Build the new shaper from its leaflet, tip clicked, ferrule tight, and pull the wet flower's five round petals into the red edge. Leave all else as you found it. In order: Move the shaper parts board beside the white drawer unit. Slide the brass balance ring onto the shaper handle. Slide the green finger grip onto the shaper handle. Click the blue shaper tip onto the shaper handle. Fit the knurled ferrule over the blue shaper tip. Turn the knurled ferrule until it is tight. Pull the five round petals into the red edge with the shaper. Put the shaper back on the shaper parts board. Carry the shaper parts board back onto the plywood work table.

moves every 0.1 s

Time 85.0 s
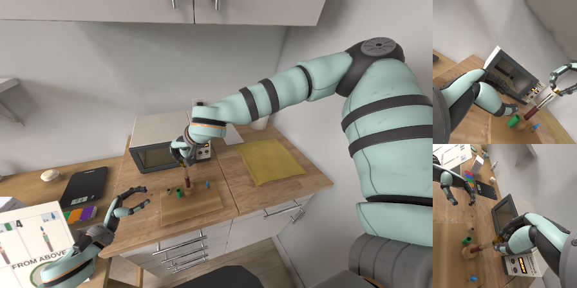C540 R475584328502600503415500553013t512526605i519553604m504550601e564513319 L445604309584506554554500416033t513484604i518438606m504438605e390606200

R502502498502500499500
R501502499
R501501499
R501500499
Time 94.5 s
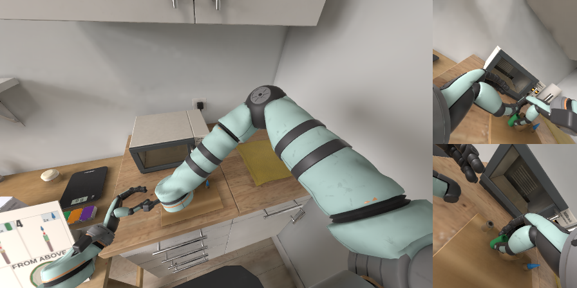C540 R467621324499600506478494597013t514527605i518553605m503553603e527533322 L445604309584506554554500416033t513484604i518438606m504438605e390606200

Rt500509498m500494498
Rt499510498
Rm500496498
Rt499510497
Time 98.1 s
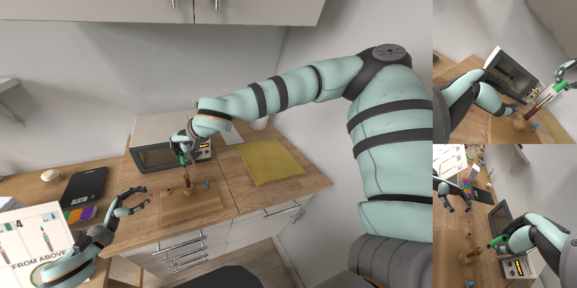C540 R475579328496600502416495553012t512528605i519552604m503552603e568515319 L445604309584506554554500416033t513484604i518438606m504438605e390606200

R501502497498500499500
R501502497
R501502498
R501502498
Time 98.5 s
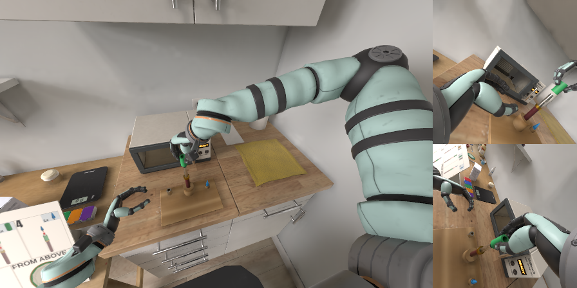C540 R475580328497600500416497553012t512528605i519552604m503552603e568516320 L445604309584506554554500416033t513484604i518438606m504438605e390606200

hold
R501500499
hold
hold
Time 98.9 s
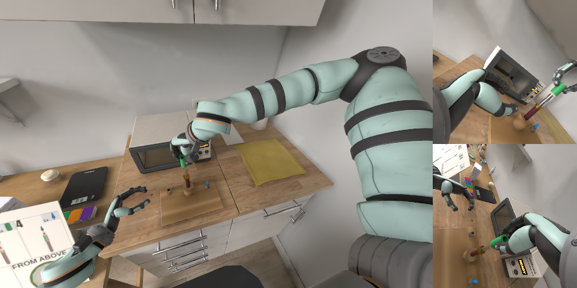C540 R475581327497600500415497553012t512528605i519552604m503552603e568516320 L445604309584506554554500416033t513484604i518438606m504438605e390606200

R501499499
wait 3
R501499499
R501500499
hold
R501500499
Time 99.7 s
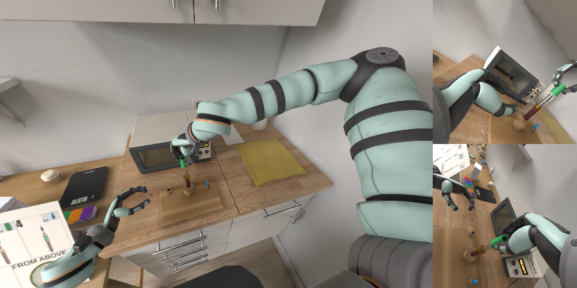C540 R475581327497600500416497553012t512528605i519552604m503552603e568516320 L445604309584506554554500416033t513484604i518438606m504438605e390606200

R501501499
hold
R501500499
R501500499
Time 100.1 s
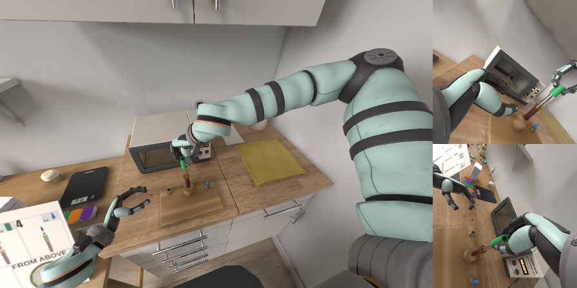C540 R475582327497600500415497553012t512528605i519552604m503552603e568517320 L445604309584506554554500416033t513484604i518438606m504438605e390606200

R501501499
R501501499
R501500499
R501500499
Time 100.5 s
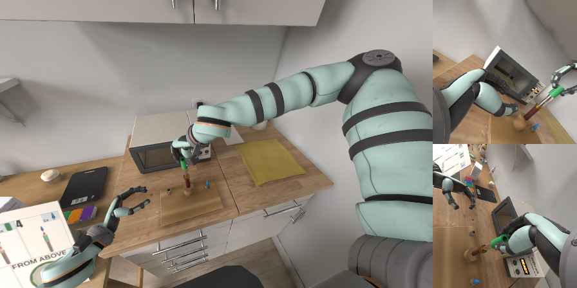C540 R475583327497600500415497553012t512528605i519552604m503552603e568517320 L445604309584506554554500416033t513484604i518438606m504438605e390606200

hold
hold
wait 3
R501508499
R501517499
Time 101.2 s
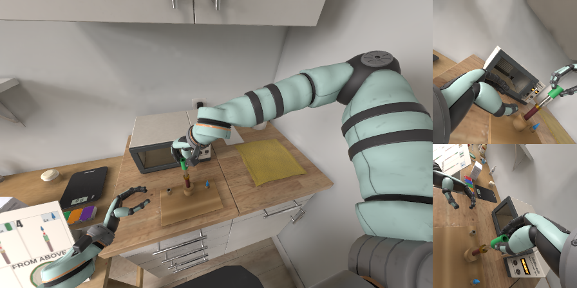C540 R475585327497600500416497553012t512528605i519552604m503552603e567518321 L445604309584506554554500416033t513484604i518438606m504438605e390606200

R501520499
R501520499
R501515499
R501509499
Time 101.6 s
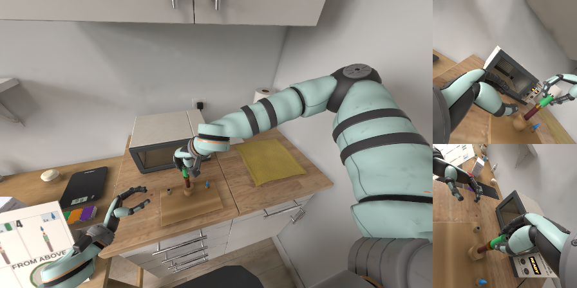C540 R475593327497600500415497553012t512528605i519552604m503552603e566524323 L445604309584506554554500416033t513484604i518438606m504438605e390606200

hold
R501500499
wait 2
Rm500497499
Rt500505499i500502501m500495497
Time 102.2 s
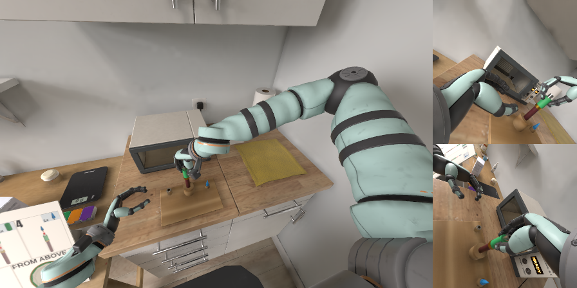C540 R475595327497600500415497553012t512528605i519552604m503552603e566525323 L445604309584506554554500416033t513484604i518438606m504438605e390606200

Rt500490501i500515503m501486486
Rt500473501i498526502m502482472
Rt500465498i495531498m502486468
Rt500471497i495523497m502496476
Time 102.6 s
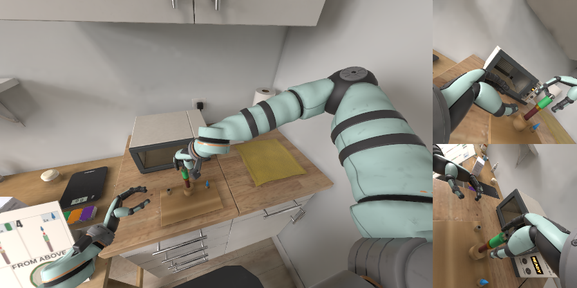C540 R475595327497600500415497553037t512506607i517576607m505536577e566525323 L445604309584506554554500416033t513484604i518438606m504438605e390606200

Ri496513497m500501486
hold
Rm500501496
hold
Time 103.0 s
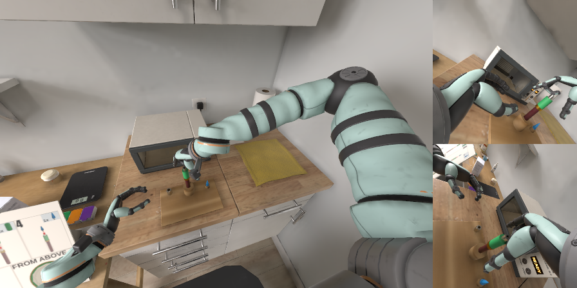C540 R475595327497600500415497553060t512490603i513589604m505537563e566525324 L445604309584506554554500416033t513484604i518438606m504438605e390606200

R501499499500501500500t500506501i499497501m500500499
R504502500500506500500t500511501i499492501
R508505501501513500500t500513501i500488501
R513509502501519500500t500512500i500488500
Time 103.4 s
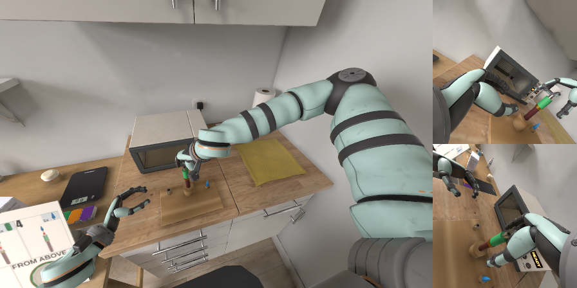C540 R477596328497600501421497561046t513500605i512580606m505537562e566525324 L445604309584506554554500416033t513484604i518438606m504438605e390606200

R516512503501525500500t500511500i500489500
R518515504502530500500t500511500i500488500
R519516504502532500500t500512500i500488500
R519516504502532500500t500511500i500488500
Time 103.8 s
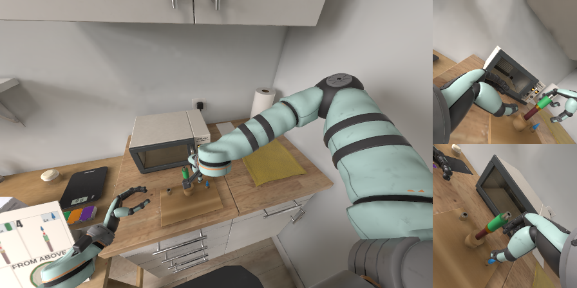C540 R483602330497600503448496586028t513511605i512567605m505537562e562528325 L445604309584506554554500416033t513484604i518438606m504438605e389606200

R519516504502532500500t500509500i500495500
R517513503502528499500t500502500i500494500e478501502
R514511503502523499500t500503500e476496499
R510507502502517499500t500503499i500494499e482493499
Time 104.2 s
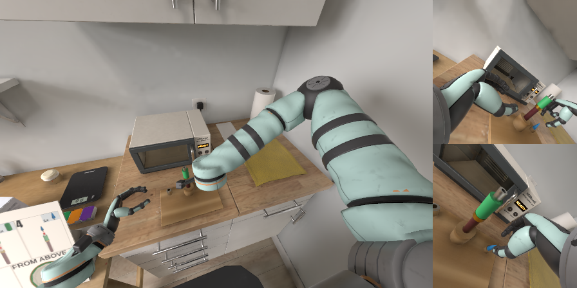C540 R491609332499600506490493599015t513520605i513559606m505537562e554529326 L445604309584506554554500416033t513484604i518438606m504438605e390606200

R507504500501510499500t500502500i500498500e486494498
R504501500500505500500t500501500e492494498
R502499500500502500500i500501500e497495499
hold
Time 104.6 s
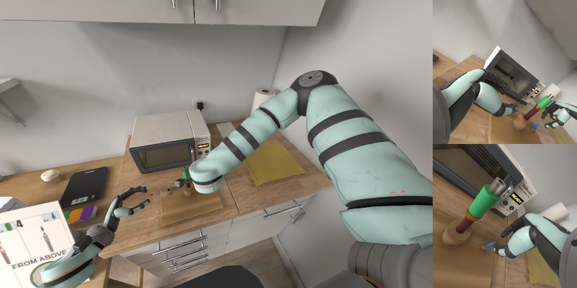C540 R493611332500600508504492600012t513522605i513556605m505537562e550526325 L445604309584506554554500416033t513484604i518438606m504438605e390606200

hold
hold
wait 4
R501506502
R501513504
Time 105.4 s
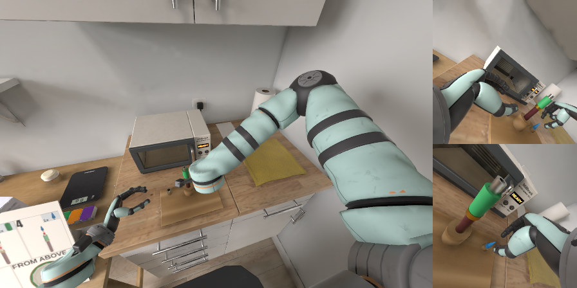C540 R493612333500600508504492600012t513522605i513556605m505537562e550527325 L445604309584506554554500416033t513484604i518438606m504438605e390606200

R501516503e491508501
R501516501501500500500e488503500
R500513500
R500510499
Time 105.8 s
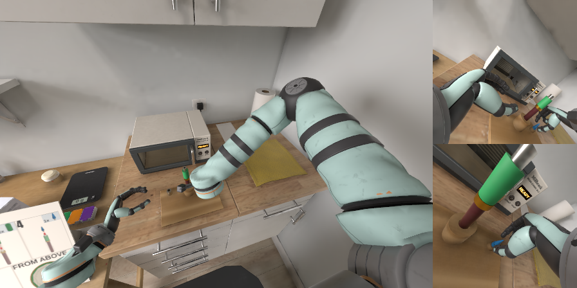C540 R493620334501600508504492600012t513522605i513556605m505537562e546531326 L445604309584506554554500416033t513484604i518438606m504438605e390606200

R502505499
hold
R501499499
hold
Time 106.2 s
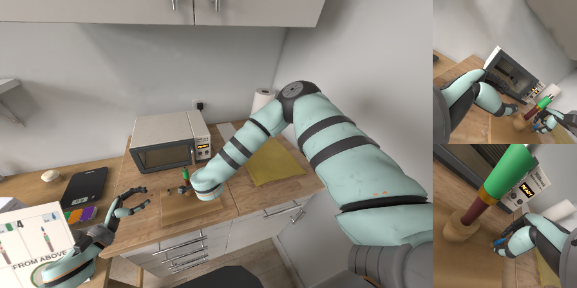C540 R493621334501600508504492600012t513522605i513556605m505537562e545532326 L445604309584506554554500416033t513484604i518438606m504438605e390606200

Rt500503500i500498500
Rt500506500i500496500
hold
Rt500505500i500496500
Rt500505500i500496500
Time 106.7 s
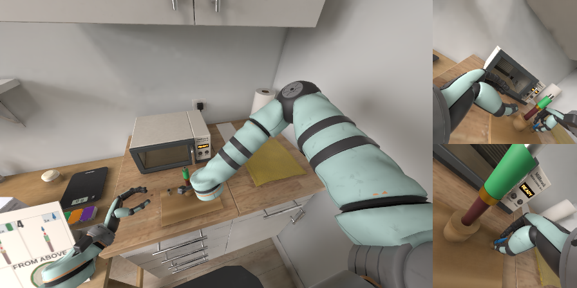C540 R493621334501600508504492600005t513527605i513552605m505537562e545532326 L445604309584506554554500416033t513484604i518438606m504438605e390606200

Rt500505500i501496500
Rt500500499i501495500
Ri501495500
Rt500505499i500498499
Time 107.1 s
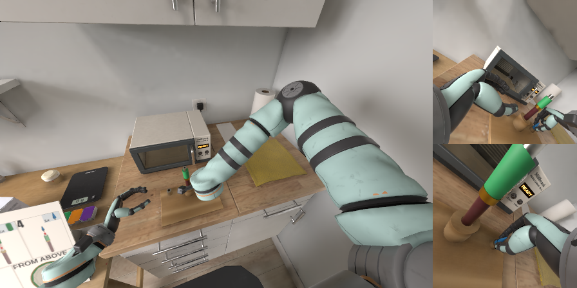C540 R493621334501600508504492600002t513528604i514548606m505537562e545532326 L445604309584506554554500416033t513484604i518438606m504438605e390606200

Rt501510498i500496498m500500499
Rt501514496i501493496m500500497
Rt501514496i501492497
Rt501512496i501491497m500500497
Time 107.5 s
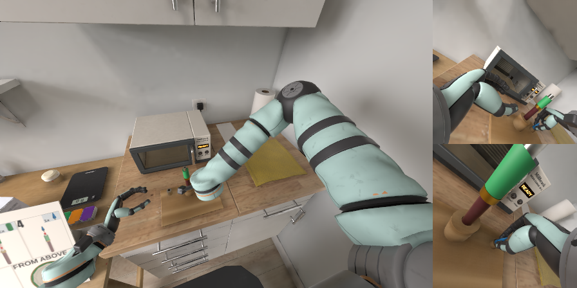C540 R493621334501600508504492600000t513531604i513548605m505537560e545532326 L445604309584506554554500416033t513484604i518438606m504438605e390606200

Rm500500497
R501497500 L502498500
R501490500i502490496m500500497 L508497504
R501482500 L516495509
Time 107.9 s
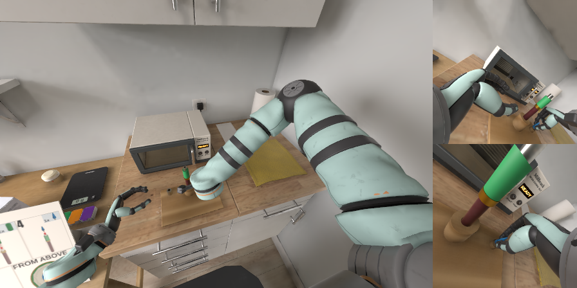C540 R493620334501600508504492600000t512532604i513548605m505537557e546531326 L446604310584506554554500416033t513484604i518438606m504438605e390607202

R502473500 L525492514e505510527
R502465499m500500498 L532490518
R501457499 L535489520500500501500
R500450499500499500500 L536489520
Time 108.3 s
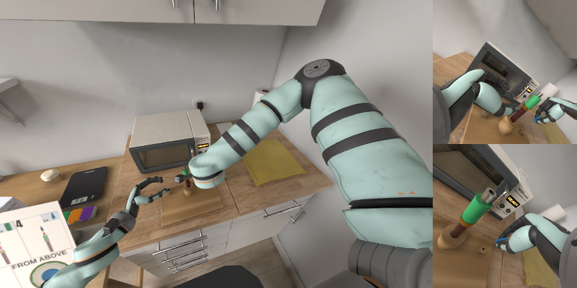C540 R493605334500600508504492600000t512532604i514548605m505537554e550520323 L459600318584506554554500416033t513484604i518438606m504438605e395612215

R499446498500497500500m500501498 L532491517
R496447497500493500500 L526493514
R491458495500483500500 L519495510e511503521
R485472494500474500500 L514498508e508501516
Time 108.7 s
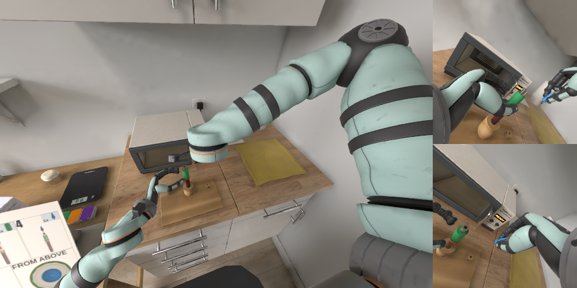C540 R491584333499600508490491599000t512532604i514548605m505538553e559507317 L470598325584507554554500416033t513484604i518438606m504438605e403616226

R481484493500468499500 L511499507e509502511
R480492493500465500500 L509499506
R480495493499464500500 L506499502
R481495493499465500500
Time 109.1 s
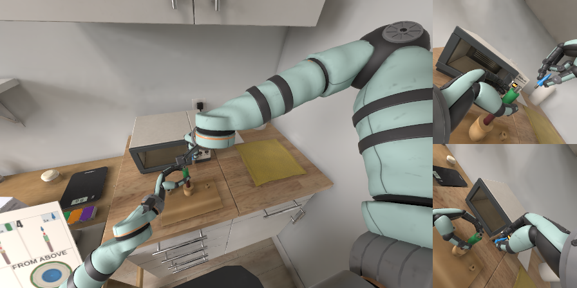C540 R482579330496600507443492582000t512532604i514548605m505538553e566509316 L474598327584507554554500416033t513484604i518438606m504438605e406617229

R483495493500470501500
R486497494500475501500t503511497i501491497 L500499499
R491500496500484501500
R495504498499492501500
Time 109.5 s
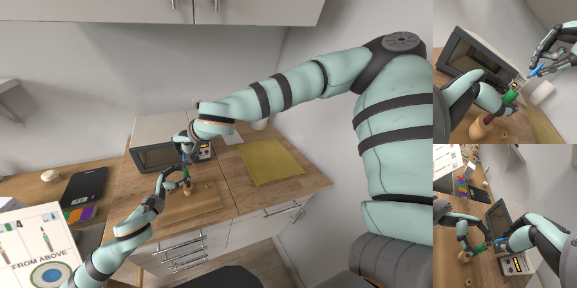C540 R476578328494600505417492555000t513532605i514548605m505538553e568512318 L474598327584507554554500416033t513484604i518438606m504438605e406617230

hold
hold
hold
Rt501510496i502490496
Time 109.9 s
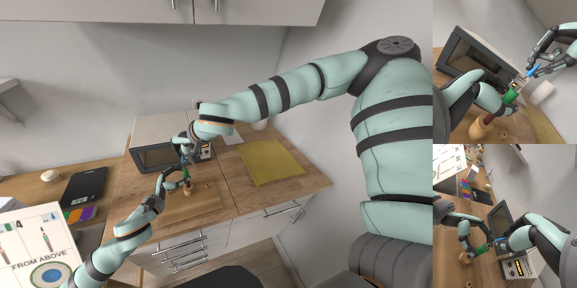C540 R475579328493600504416492553000t514532605i513548605m505538553e568513318 L474598327584507554554500416033t513484604i518438606m504438605e406617229

hold
R500499498
L499499499
hold
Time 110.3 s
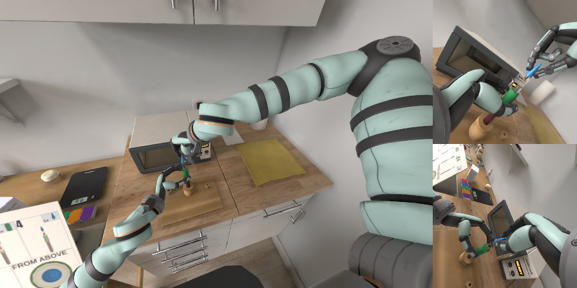C540 R475579328493600504416492553000t514532604i514548605m505538553e568513318 L474598327584507554554500416033t513484604i518438606m504438605e406617229

R500499499
hold
hold
Lt501489501i500506501m500506502
Lt501487500i501511498m500511497
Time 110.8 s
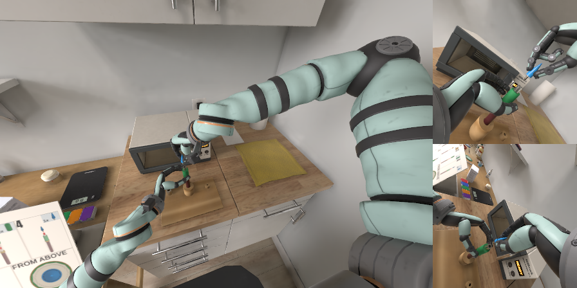C540 R475579328493600504416492553000t514532604i514548605m505538553e568513318 L474598327584507554554500416030t513482605i518439606m504439606e406617229

Lt501486499i500512497m500511496
Lt502484497i500512496m500512495
Lt502482495i499512496m500511495
Rt500510496 Lt501481495i499511496m500511495
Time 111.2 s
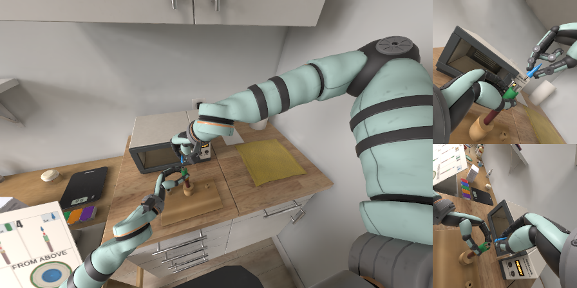C540 R475579328493600504416492553000t514532604i514548605m505538553e568513318 L474598327584507554554500416013t514474605i519449604m503448603e406617229

Lt500481494i499511495m501511494
Lt499480494i499511495
Li499511495
hold
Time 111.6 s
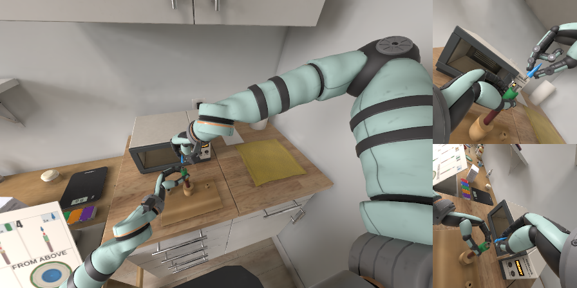C540 R475579328493600504416492553000t513532604i514548605m505538553e568513318 L474598327584507554554500416012t513474606i518450603m504449602e406617229

hold
R499500498500500498500
R498501497500500497500
R497501496499500496500
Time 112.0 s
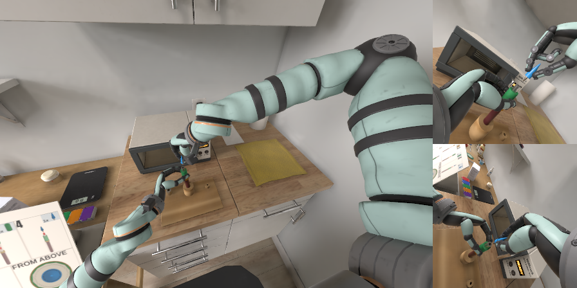C540 R474580327496600504416495553000t513532604i514548605m505538553e566512318 L474598327584507554554500416012t512475606i518451603m504449602e406617229

R498502497499500496500
R499502498
R499502498500500499500
R500501498500500499500
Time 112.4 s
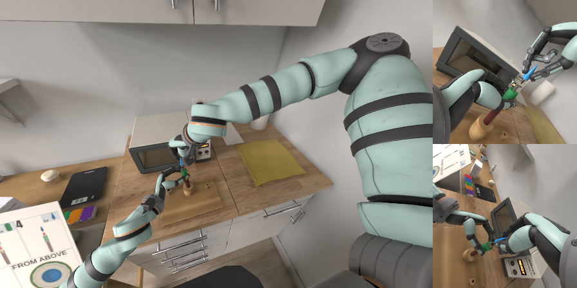C540 R474582327500600503416498554000t513532604i514548605m505538553e563512318 L474598327584507554554500416012t512475606i518451603m504449602e406617229

R500500499
R500500499
hold
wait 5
R501499499
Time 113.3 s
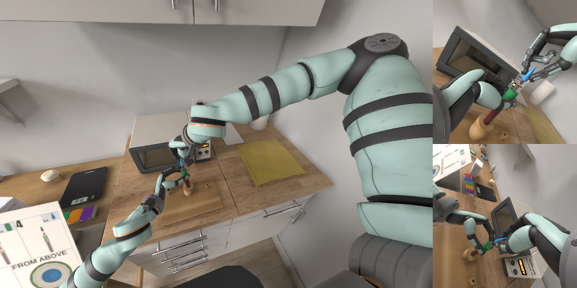C540 R474582327500600503416499554000t513532604i514548605m505538553e563512318 L474598327584507554554500416012t512475606i518451603m504449602e406617229

R501500499
hold
R500500499
R500500499
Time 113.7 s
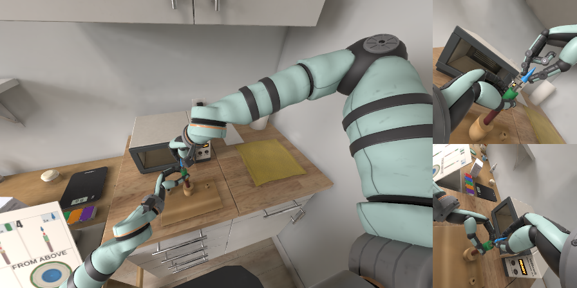C540 R474583327500600503416499554000t513532604i514548605m505538553e563512319 L474598327584507554554500416012t512475606i518451603m504449602e406617229

R500500498
R500501498
hold
R500500499
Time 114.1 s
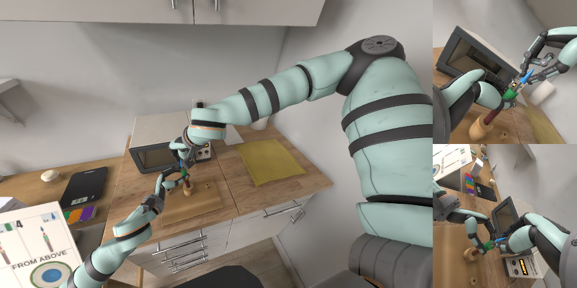C540 R474583327500600503416498553000t513532604i514548605m505538553e563513319 L474598327584507554554500416012t512475606i518451603m504449602e406617229

R500500499
R501500499
R501500499
R500500499
